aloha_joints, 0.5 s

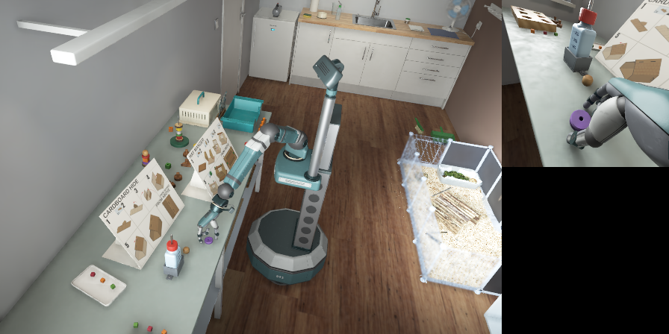R joints -64 53 74 10 35, 356 681 796, -24 31 -92, 80 60 -1, 36, tips 15 12 125, 15 81 126, 6 43 74. Torso joints 514. Base. Camera -3 1747 2074, 14 -79 -60, -97 -23 8
[-1.118, 0.931, 1.296, 0.175, 0.617, 0.37, 0.015, 0.012, 0.125, 0.015, 0.081, 0.126, 0.006, 0.043, 0.074, 0.514, 0.000, 0.000, 0.000]

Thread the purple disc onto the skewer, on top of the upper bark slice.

[-1.118, 0.931, 1.298, 0.174, 0.617, 0.06, 0.015, 0.024, 0.124, 0.015, 0.069, 0.126, 0.006, 0.043, 0.074, 0.514, 0.000, 0.000, 0.000]
